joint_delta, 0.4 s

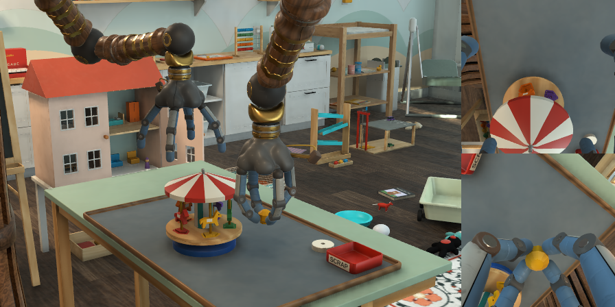R joints 46 91 -138 117 65 -48 -100, 503 -259 167, -1 0 -100, -100 0 1, 25, tips 0 -23 178, 22 -1 178, 0 21 177, -23 -2 177. L joints 57 53 -108 128 50 -100 -51, 453 127 244, -1 1 -100, 57 82 0, 195, tips 0 113 176, 110 0 178, 0 -110 178, -110 0 178. Torso joints 525. Camera -141 -1477 679, 40 88 -26, 91 -42 -1

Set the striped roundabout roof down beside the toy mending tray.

R540364503397429469736485t500513493i484500492m499480488r517500491 L370450534426464503546500t500503500i506500498m500494498r494500498
